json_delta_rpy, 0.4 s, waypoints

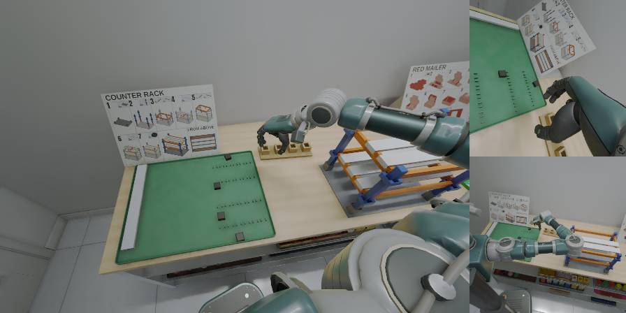R 438 -325 1072, 1 0 -100, 89 46 1, 51, tips 15 14 124, 24 79 125, 6 80 125, -10 40 66, -21 39 60. Base. Head -26 51. Camera 120 -39 1531, 57 -27 -78, -43 -90 0

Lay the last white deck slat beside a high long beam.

{"arm": {"position": {"x": 46.0, "y": 139.5, "z": -50.5}, "rotation": {"roll": 0.2, "pitch": 0.0, "yaw": 14.0}, "thumb": {"thumb_x": 0.0, "thumb_y": -0.5, "thumb_z": 0.0}, "index": {"index_x": 0.0, "index_y": 0.2, "index_z": 0.0}, "middle": {"middle_x": 0.0, "middle_y": 0.1, "middle_z": 0.0}, "little": {"little_x": 0.7, "little_y": -0.2, "little_z": -0.6}}}
